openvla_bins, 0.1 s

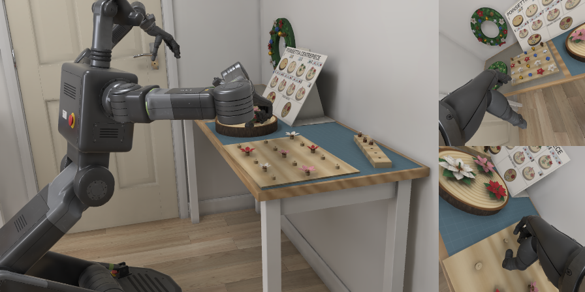R 131 -65 1604, 11 95 28, 67 -28 68, 24, tips 17 20 106, 17 74 107, 6 44 74, -10 40 66, -22 40 59. L -231 -385 2023, 5 95 30, -85 20 -48, 96, tips 15 12 123, 21 -106 124, 4 -106 125, -13 -107 122, -28 -104 102. Base. Camera 501, -5 -95 -30

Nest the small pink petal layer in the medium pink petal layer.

135 134 112 129 136 131 64 128 128 128 128 128 128 128 128 128 128 128 128 128 128 128 128 128 128 128 128 128 255 128 128 128 128 128 128 128 128 128 128 128 128 128 128 128 128 128 128
